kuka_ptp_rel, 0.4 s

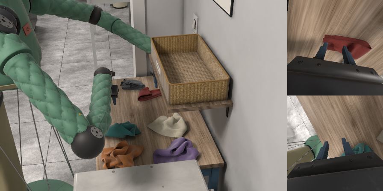R joints 46 40 -85 128 45 -70 11, 481 10 901, 9 37 -93, 97 -25 -1, 43. L joints 57 43 -80 91 67 -75 -23, 785 244 844, 1 -4 -100, -95 -32 0, 48. Torso joints 855. Base. Camera 495 -1550 1871, 9 85 -52, 99 -12 -3

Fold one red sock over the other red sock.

R: PTP_REL {A1 -0.02, A2 -0.01, A3 -0.02, A4 -0.08, A5 0.00, A6 0.06, A7 -0.05}
L: PTP_REL {A1 0.61, A2 -0.57, A3 -0.95, A4 -1.98, A5 1.22, A6 0.44, A7 -1.18}
